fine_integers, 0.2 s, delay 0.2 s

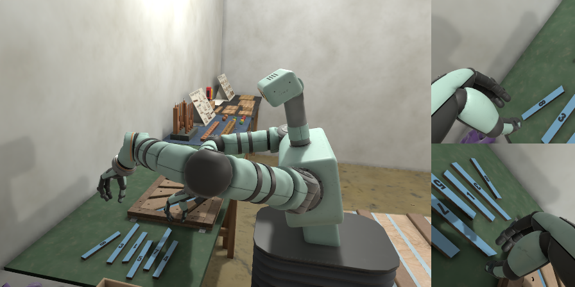R 468 119 65, 0 0 -100, 100 -3 0, 26, tips 13 20 105, 18 58 105, 3 59 105. L 612 251 195, 0 0 -100, -98 18 0, 26, tips 13 -20 104, 18 -58 105, 3 -59 105. Base. Camera 175 958 638, 19 -93 -32, -98 -21 4
46827,11859,6523,22557,21832,-36,2589,1253,2002,10466,1773,5844,10513,349,5858,10533,61161,25129,19515,-20153,24057,21,2635,1254,-1967,10436,1762,-5840,10548,328,-5883,10488,0,0,0

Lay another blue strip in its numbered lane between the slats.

46839,11754,6531,22565,21837,-22,2577,1241,2013,10467,1772,5806,10560,346,5851,10536,61173,25006,19538,-20147,24052,39,2628,1223,-1925,10436,1764,-5820,10544,331,-5840,10484,-821,7124,-14
